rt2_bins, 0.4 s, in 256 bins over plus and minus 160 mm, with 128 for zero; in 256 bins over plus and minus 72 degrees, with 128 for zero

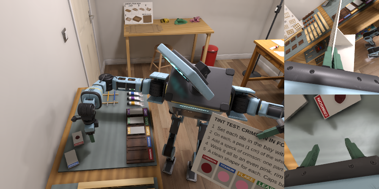R 454 -540 79, 0 0 -100, -88 -47 0, 72. L 444 265 367, 18 -75 -64, -84 22 -49, 3. Base. Camera 1049 -22 972, -74 -25 -63, -32 95 -1

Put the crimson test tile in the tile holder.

0 132 88 128 128 129 69 89 128 128 128 128 128 128 246 128 128 128
